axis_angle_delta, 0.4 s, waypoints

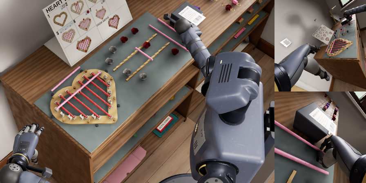R 160 -715 5, 0 0 -100, -55 -83 0, 0, tips 18 37 107, 18 60 108, 7 43 74, -10 40 66, -21 39 60. L 660 70 247, -3 -40 -91, -5 91 -40, 96, tips 15 12 123, 21 -106 124, 4 -106 125, -13 -107 122, -28 -104 102. Camera 296 711 1621, 3 -56 -83, -99 -14 5

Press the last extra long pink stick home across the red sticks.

right position: 0.1 0.1 0.6; gripper: 0.1; thumb: 0.0 0.1 -0.2; index: 0.1 -0.5 -0.2; middle: 0.0 0.0 -0.2; ring: 0.0 0.0 -0.2; little: 0.0 0.1 -0.2
left position: 0.0 0.0 0.0
